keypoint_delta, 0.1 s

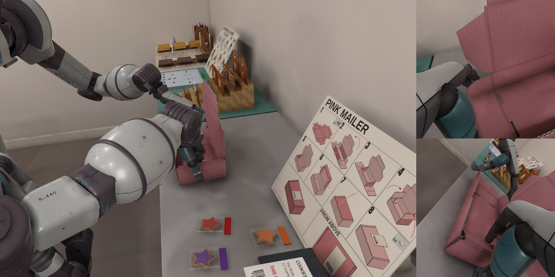R -72 524 851, 20 98 7, -2 -7 100, 33, tips 22 22 153, 21 96 155, 9 54 93. L -127 529 1114, 5 94 -35, -98 -1 -17, 119, tips 21 36 137, 29 -152 138, 6 -144 145. Base. Camera 571, -4 45 89, 100 9 0

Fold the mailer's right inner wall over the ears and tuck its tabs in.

R500500500500501496500500505t500500500i500500500m500500500 L500500500500500500500500500t500501499i500500499m500500500 B500500500
